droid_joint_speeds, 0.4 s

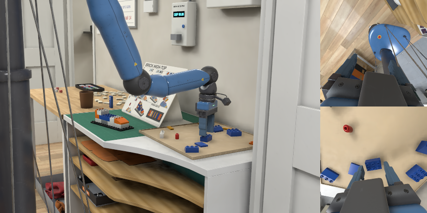R joints 31 18 80 0 -98 -116, 476 -457 47, 0 0 -100, 100 -9 0, 58. L joints 10 -48 143 0 -100 -10, 134 225 100, -9 -1 -100, 0 -100 1, 94. Torso joints 697. Base. Camera -1000 -957 451, 88 42 -19, 43 -90 1

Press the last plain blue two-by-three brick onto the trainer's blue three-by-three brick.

[0.01, -0.01, -0.13, 0.02, 0.15, -0.03, 0.38, 0.01, 0.00, 0.00, 0.00, 0.00, -0.01, 0.00, 0.000, 0.000, 0.000, 0.000]
